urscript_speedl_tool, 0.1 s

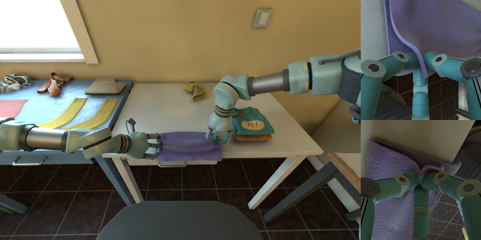R 150 467 398, -1 100 0, -17 0 -98, 3, tips 0 -12 145, 7 4 144, -7 4 144. L -85 461 362, 59 67 46, 52 -75 41, 3, tips 0 12 146, 7 -4 145, -7 -5 145. Base. Head 0 41. Camera 1304, 0 66 75, 100 0 0

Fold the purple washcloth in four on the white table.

speedl(in_tool([0.010, 0.011, 0.027, 0.00, 0.00, 0.00]), a=5) # right
rq_move(255) # right
set_thumb([0.000, 0.000, 0.000]) # right
set_index([0.000, 0.000, 0.000]) # right
set_middle([0.000, 0.000, 0.000]) # right
speedl(in_tool([-0.010, -0.028, 0.018, -0.13, 0.06, -0.05]), a=5) # left
rq_move(255) # left
set_thumb([0.000, 0.000, 0.000]) # left
set_index([0.000, 0.000, 0.000]) # left
set_middle([0.000, 0.000, 0.000]) # left
set_base([0.000, 0.000, 0.00])
set_head([0.00, 0.00])
